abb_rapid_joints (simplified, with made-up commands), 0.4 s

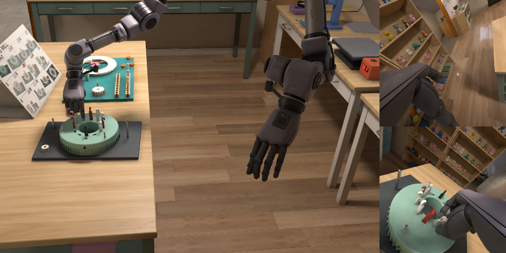R joints 23 25 53 64 -63 -74, 522 -402 97, 3 7 -100, 71 71 7, 6, tips 14 32 124, 22 61 126, 5 44 67, -12 42 59, -27 39 54. L joints 24 25 91 24 -78 0, 592 424 327, 0 0 -100, -100 0 0, 96, tips 15 12 123, 26 -105 124, 5 -106 125, -16 -106 122, -40 -102 103. Torso joints 787. Base. Camera 1349 760 947, -67 -51 -55, -62 78 3
T_ROB_R: MoveAbsJ [22.9,24.8,52.5,63.8,-63.0,-73.7], v10, fine, tool0;
T_ROB_R: g_MoveTo 5.7;
T_ROB_R: Set_thumb [14.4,31.8,124.5];
T_ROB_R: Set_index [21.7,61.4,125.7];
T_ROB_R: Set_middle [5.0,43.5,66.8];
T_ROB_R: Set_ring [-11.6,41.7,59.1];
T_ROB_R: Set_little [-27.5,39.1,54.0];
T_ROB_L: MoveAbsJ [24.2,24.6,90.8,24.5,-78.0,0.4], v10, fine, tool0;
T_ROB_L: g_MoveTo 96.0;
T_ROB_L: Set_thumb [15.0,12.0,123.1];
T_ROB_L: Set_index [25.9,-105.4,124.4];
T_ROB_L: Set_middle [5.0,-106.2,125.3];
T_ROB_L: Set_ring [-16.1,-106.3,121.7];
T_ROB_L: Set_little [-39.7,-102.0,103.2];
Set_torso [786.9];
Set_base [0.0,0.0,0.0];

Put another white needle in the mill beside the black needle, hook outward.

T_ROB_R: MoveAbsJ [22.2,25.1,54.4,63.6,-63.5,-72.4], v20, fine, tool0;
T_ROB_R: g_MoveTo 6.5;
T_ROB_R: Set_thumb [14.5,30.9,124.5];
T_ROB_R: Set_index [21.2,62.2,125.8];
T_ROB_R: Set_middle [5.0,43.7,74.4];
T_ROB_R: Set_ring [-11.6,40.9,65.5];
T_ROB_R: Set_little [-27.4,37.9,59.2];
Set_base [0.0,-0.1,0.0];
